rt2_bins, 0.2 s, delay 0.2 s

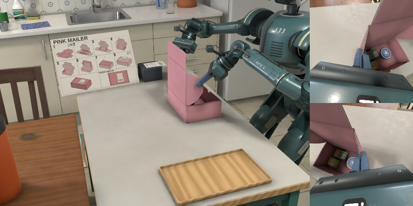R 522 -147 986, 62 37 -69, 52 -85 1, 2. L 513 130 985, 63 -35 -69, -49 -87 -1, 2. Base. Camera 1000 1309 1515, -22 -87 -43, -96 27 -4

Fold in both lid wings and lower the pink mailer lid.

0 123 133 127 128 124 101 255 123 122 126 127 125 157 255 128 128 128
